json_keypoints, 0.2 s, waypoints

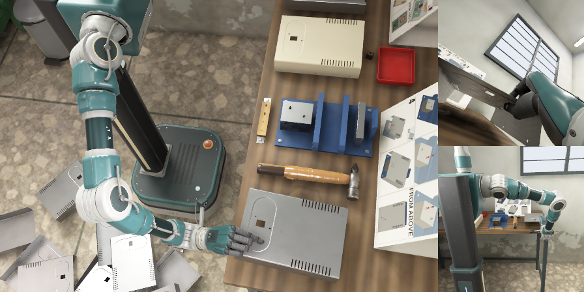R 488 -462 82, 97 -2 -23, 23 -4 97, 0, tips 15 35 125, 18 45 124, 7 43 66, -10 42 59, -21 40 53. Base. Camera 580 -734 1244, -19 41 -89, 97 20 -12
{"arm": {"points": [371.5, -458.9, 109.4, 486.0, -461.2, 72.2, 490.6, -462.0, 91.6], "thumb": [14.5, 35.0, 124.7], "index": [17.6, 45.3, 123.5], "middle": [6.6, 43.3, 65.6], "ring": [-9.7, 41.9, 59.5], "little": [-21.3, 40.5, 53.0]}, "base": [0.0, 0.0, 0.000]}

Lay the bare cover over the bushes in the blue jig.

{"arm": {"points": [371.5, -456.9, 152.3, 486.8, -457.9, 117.4, 491.0, -459.1, 136.9], "thumb": [19.2, 72.3, 105.9], "index": [22.6, 20.3, 108.5], "middle": [6.6, 44.3, 63.6], "ring": [-10.0, 42.0, 56.9], "little": [-21.2, 40.9, 52.0]}}
